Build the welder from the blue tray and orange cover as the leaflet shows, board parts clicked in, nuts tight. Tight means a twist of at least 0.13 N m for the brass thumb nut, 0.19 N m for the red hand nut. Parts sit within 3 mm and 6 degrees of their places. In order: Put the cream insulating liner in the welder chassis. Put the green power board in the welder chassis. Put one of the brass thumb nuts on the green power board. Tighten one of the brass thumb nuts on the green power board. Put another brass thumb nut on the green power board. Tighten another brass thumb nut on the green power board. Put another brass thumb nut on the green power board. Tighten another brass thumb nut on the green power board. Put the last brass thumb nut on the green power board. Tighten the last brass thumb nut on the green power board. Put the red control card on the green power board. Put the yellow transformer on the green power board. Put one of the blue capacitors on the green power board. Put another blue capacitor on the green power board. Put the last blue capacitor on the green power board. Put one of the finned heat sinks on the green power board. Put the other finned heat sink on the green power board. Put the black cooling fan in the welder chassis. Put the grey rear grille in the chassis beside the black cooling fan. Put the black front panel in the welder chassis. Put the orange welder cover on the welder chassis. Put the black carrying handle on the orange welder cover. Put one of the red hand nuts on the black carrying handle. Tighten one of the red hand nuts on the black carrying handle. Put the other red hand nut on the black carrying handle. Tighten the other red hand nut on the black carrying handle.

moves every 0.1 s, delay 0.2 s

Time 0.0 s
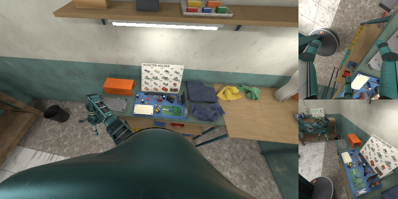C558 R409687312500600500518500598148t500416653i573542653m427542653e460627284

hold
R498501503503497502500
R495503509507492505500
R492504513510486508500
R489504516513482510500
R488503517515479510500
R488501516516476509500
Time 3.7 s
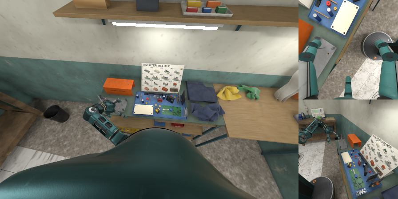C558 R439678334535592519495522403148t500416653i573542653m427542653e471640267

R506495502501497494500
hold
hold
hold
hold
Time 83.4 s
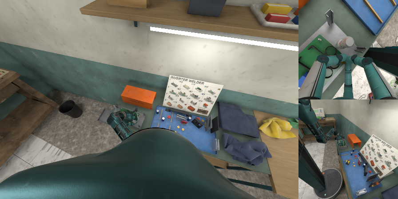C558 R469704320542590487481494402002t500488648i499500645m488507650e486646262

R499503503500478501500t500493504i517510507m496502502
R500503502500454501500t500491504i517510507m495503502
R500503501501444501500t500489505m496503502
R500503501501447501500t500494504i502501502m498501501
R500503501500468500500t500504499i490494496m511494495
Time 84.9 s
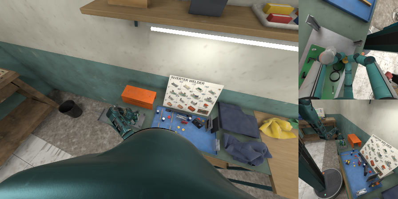C558 R468704320537590477456494410011t500482653i505503647m485509652e482644267

R503500499501448500500t500501500i508504505
R502500500501468501500t500509497i498499500m510494496
R501500500500493501500t500518492i487492492m520488488
R499501500500523500500t500523487i477487483m526485482
R498501501500545500500t500519490i486492490m521488486
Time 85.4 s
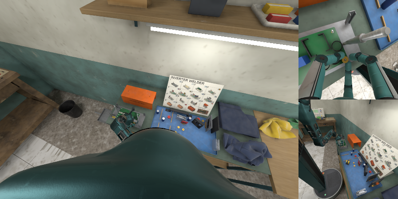C558 R469704321542590511535495407016t500481652i510506650m485509652e496649251

R496501502500554500500t500514494i498499500m515491492
R496500502500553500500t500510496i499499501m510494495
R497500503500533500500t500503498i499500500m504498498
R499501502500510500500t500500499i500500499m500500499
Rt500499499i501500499m500500499
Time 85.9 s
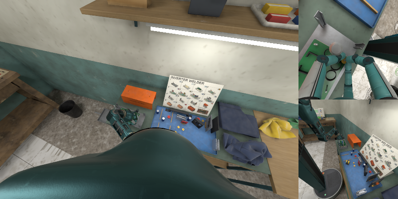C558 R468704320538590479463494407006t500483652i501501645m487508651e483644266

Rm500500499
Ri501501500
hold
R499500502500496500500
R500500501500476500500
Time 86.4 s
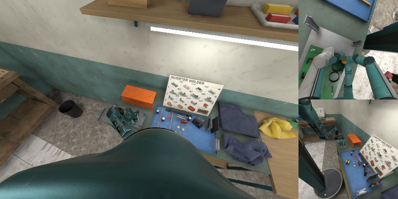C558 R468704320536590476455494411009t500481652i502501645m485509651e482644268

R501500500500455500500
R502500499501446500500
R503500499501448501500t500504499i504503504m504498499
R502500500501468501500t500516492i491495494m518489489
R500501501500494500500t500527484i478488482m530482477
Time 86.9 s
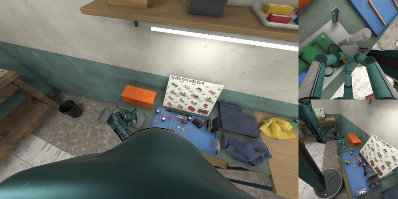C558 R469704320544590499509494401012t500481652i504502646m484509651e491648256

R499501501499523500500t500528482i476486478m532482474
R497501501500545501500t500525485i481489483m529483477
R494501502501555501500t500521488i485491487m526485481
R493502505500553500500t500516491i488493490m522487483
R495503506500532500500t500511495i494497496m516491490
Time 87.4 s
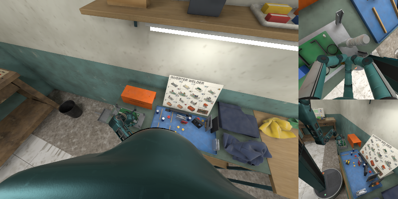C558 R469704320544590496503494400000t500489648i498499643m490506648e489648258

R497503506501507500500t500500501i508505505m503498499
R498503505501478501500t500492504i518510509m494504504
R499504504500455501500t500491504i518511509m492505504
R499504504500445501500t500489505m491505504
R499504503500448501500t500493505i504502502m495503503
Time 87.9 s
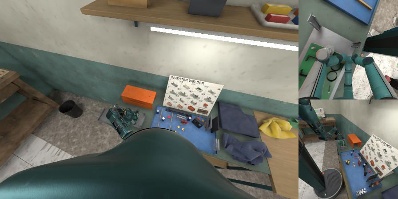C558 R468704320540590482469495405002t500488649i503502646m489506649e484645265

R499504501500469501500t500499501i491495496m509495496
R500505500500494501500t500509496i478487487m523487487
R500505500499523500500t500519489i471483479m530482479
R499504500499545500500t500515492i482489487m526485483
R499504501499555500500t500512494i492495495m522487486
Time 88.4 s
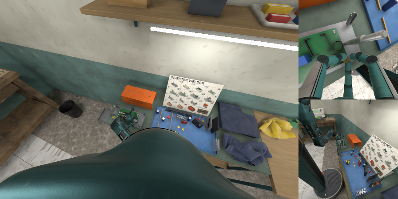C558 R468704321542590511534495406009t500488649i507504648m485509652e496649251

R499504502499553500500t500509496i496498497m515491491
R500504501499533500500t500503499i499499499m505497498
R500504500499507500500t500499500i500500499m499500500
R501504499500478500500i501500499
R502504499500455500500t500498500m500500499
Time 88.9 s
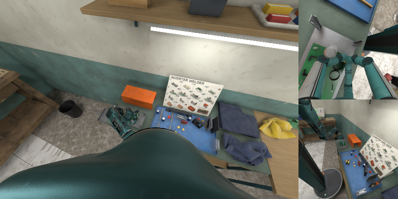C558 R468704320537590478458495409002t500488649i500500644m486508651e482644268

R502504499500445500500
R502504500500448501500t500495503i509505507m503498499
R501503501500468501500t500504500i499499502m514492493
R500503501499494500500t500513494i487492491m526485483
R499504501499523500500t500519489i477487480m531482476
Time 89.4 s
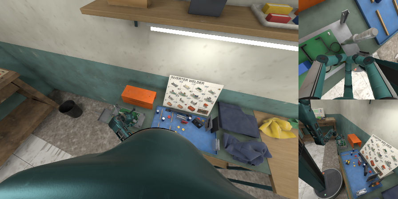C558 R469704321543590508528495404006t500487648i502501645m484509651e495649252

R499505501499545500500t500514492i485491487m525485482
R498505501499555500500t500510495i490494493m521488487
R498505502499554500500t500509496i492496495m519489489
R499504501499533500500t500505498i498499498m514492492
R500504501500507500500t500498502i508504503m504498498
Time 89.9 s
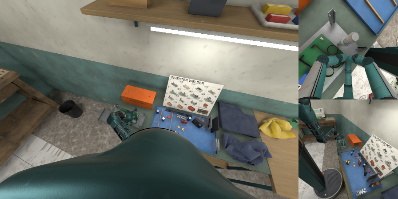C558 R468704321542590488482495402003t500488648i501501646m486508651e486646263

R501505500500478501500t500493504i515509506m497502501
R501505499500455501500t500491504i515508506m497502501
R502505499500445500500t500489505m497502501
R502505500500447500500t500492504i501501501m500500501
R501505501499468501500t500502500i488493494m511493494
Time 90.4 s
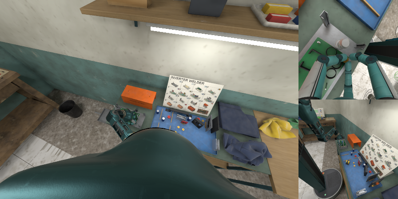C558 R468704321543590490488495401014t500488649i513508651m484509652e487647261

R500505501499494501500t500511495i476486486m523486486
R499505501499523500500t500518490i471483478m530483478
R499505500499546500500t500515492i483490487m526485482
R498505501499556500500t500513493i491495493m523487485
R499505501499553500500t500509496i495497497m516491491
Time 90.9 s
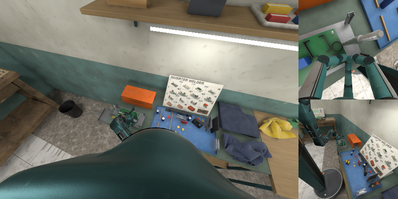C558 R468704321542590509531496405004t500489649i502501645m485509651e493649254

R499505501499532500500t500503499i498499499m506497498
R500505500499507500500t500499500i500500499m499500500
R501505499499478501500t500498500i500500499
R501505499499455501500i500500499m500500499
R501505499500446501500
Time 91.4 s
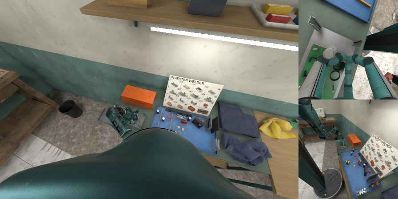C558 R468704320538590477457495410004t500488648i501501645m485509652e481644268

R501504500500448501500t500495503i507504505m504498498
R501504500500468500500t500505499i495497498m517490491
R500504500500494500500t500515492i483490487m529483480
R499505501499523500500t500520488i476486478m533481474
R498505501498545501500t500517490i482490485m529483478
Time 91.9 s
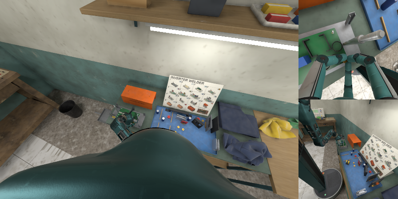C558 R468704321542590510533495406007t500488648i504503647m484509651e496649251

R498505501499555501500t500516492i488493490m526485482
R498505502499553500500t500514493i491495493m525486483
R499505502499533500500t500510496i497498497m519489488
Rt500500501i510506505m506496496
Rt500493504i519511509m497502501
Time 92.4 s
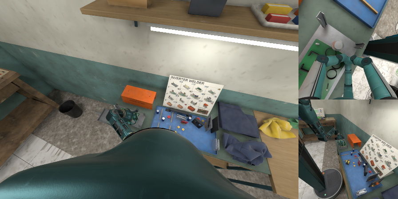C558 R468704320540590484472495404004t500488648i497498643m487508651e483644267

Rt500492504i518511508m496502501
Rt500490505m496502501
Rt500489506
R500505500499496500500t500487507
R501506500499476500500t500485507
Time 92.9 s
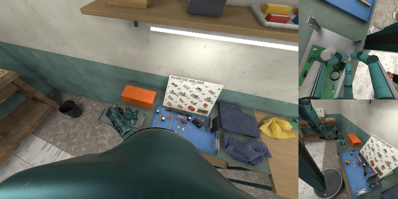C558 R468704320537590477455495411016t500488648i515509652m483510652e481643269

R502506500499455501500t500484507m501500500
R503503499500446501500t500493502
R503501499501448501500t500505499i498499500m498501501
R503501499501468500500t500512496i493496497m506496498
R501501501500494500500t500524489i479488488m521488488
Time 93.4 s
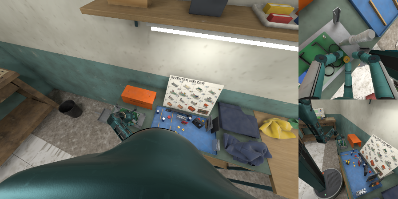C558 R468704320543590494499494400026t500476655i517510652m483510652e491648256

R499502501499523500500t500530482i469482476m532481475
R498502501499545500500t500522487i480489485m526485482
R497501501500555500500t500515493i497498499m518490490
R496501502501553500500t500508496i501501501m511494495
R497500502501532499500t500503499i500500501m504498499
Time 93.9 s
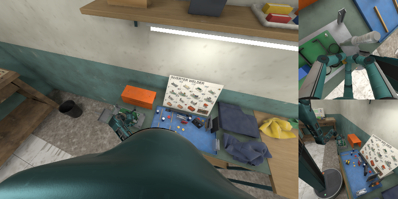C558 R469705320544590495502494400006t500485651i502501644m486508651e490648258

R498501502501506500500t500500499i500500499m500500499
R500501501500477500500t500500499i500500499m500500499
R501501500500455500500t500500499i500500499
R501501500501445500500
R502501500501447501500t500503499i507504505m502499499
